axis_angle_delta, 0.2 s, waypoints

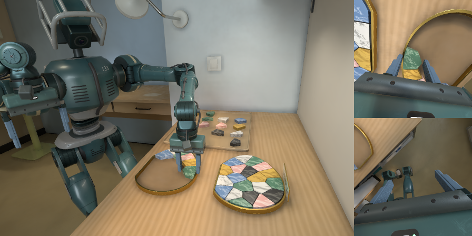R 340 -257 229, 0 0 -100, 0 -100 0, 110. L 548 90 28, -1 0 -100, -88 -48 1, 54. Base. Camera 980 -355 444, -68 64 -35, 70 71 -7

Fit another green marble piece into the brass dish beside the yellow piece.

right position: 0.0 0.0 0.0
left position: 0.0 0.0 0.0; rotation: 0.66 -0.74 -0.13 0.1; gripper: 6.3
